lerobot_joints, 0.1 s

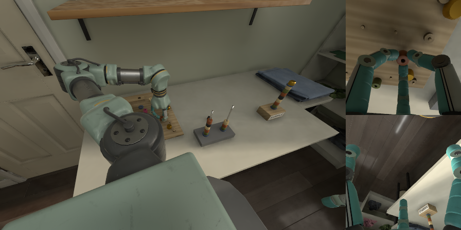R joints 116 18 -103 100 -96 98 138, 451 -34 227, 0 0 -100, 0 100 0, 142, tips 0 -82 147, 71 41 147, -71 41 147. L joints 92 116 -103 125 -127 97 15, 184 542 43, 0 0 -100, 82 58 0, 17, tips 0 16 147, 15 -8 146, -15 -9 146. Torso joints 254. Base. Head 67 46. Camera 54 77 550, 27 64 -72, 92 -38 0
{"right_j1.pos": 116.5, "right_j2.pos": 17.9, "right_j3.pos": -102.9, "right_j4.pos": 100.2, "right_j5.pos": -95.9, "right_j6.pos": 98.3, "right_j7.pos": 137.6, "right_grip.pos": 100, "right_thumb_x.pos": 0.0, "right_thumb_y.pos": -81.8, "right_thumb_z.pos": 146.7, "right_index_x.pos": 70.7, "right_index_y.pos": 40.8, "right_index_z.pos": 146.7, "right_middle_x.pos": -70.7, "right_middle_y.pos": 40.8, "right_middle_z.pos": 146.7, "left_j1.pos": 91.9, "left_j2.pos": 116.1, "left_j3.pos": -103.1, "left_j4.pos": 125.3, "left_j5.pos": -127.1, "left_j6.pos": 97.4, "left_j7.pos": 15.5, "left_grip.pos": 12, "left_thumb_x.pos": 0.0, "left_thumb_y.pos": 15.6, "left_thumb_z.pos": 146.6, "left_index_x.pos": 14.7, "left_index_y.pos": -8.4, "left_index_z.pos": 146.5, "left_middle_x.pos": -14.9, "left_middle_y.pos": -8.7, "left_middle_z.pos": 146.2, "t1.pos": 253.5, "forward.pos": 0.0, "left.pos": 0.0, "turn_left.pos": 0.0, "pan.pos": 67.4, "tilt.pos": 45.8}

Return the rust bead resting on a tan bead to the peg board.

{"right_j1.pos": 116.5, "right_j2.pos": 17.9, "right_j3.pos": -102.9, "right_j4.pos": 100.2, "right_j5.pos": -95.9, "right_j6.pos": 98.3, "right_j7.pos": 137.7, "right_grip.pos": 100, "right_thumb_x.pos": 0.0, "right_thumb_y.pos": -81.8, "right_thumb_z.pos": 146.7, "right_index_x.pos": 70.7, "right_index_y.pos": 40.8, "right_index_z.pos": 146.8, "right_middle_x.pos": -70.7, "right_middle_y.pos": 40.8, "right_middle_z.pos": 146.8, "left_j1.pos": 92.2, "left_j2.pos": 115.9, "left_j3.pos": -105.6, "left_j4.pos": 125.0, "left_j5.pos": -127.5, "left_j6.pos": 94.9, "left_j7.pos": 16.7, "left_grip.pos": 2, "left_thumb_x.pos": 0.0, "left_thumb_y.pos": 5.0, "left_thumb_z.pos": 141.6, "left_index_x.pos": 1.6, "left_index_y.pos": -0.7, "left_index_z.pos": 139.5, "left_middle_x.pos": -2.1, "left_middle_y.pos": -1.1, "left_middle_z.pos": 139.3, "t1.pos": 253.5, "forward.pos": 0.0, "left.pos": 0.1, "turn_left.pos": 0.0, "pan.pos": 67.3, "tilt.pos": 45.8}
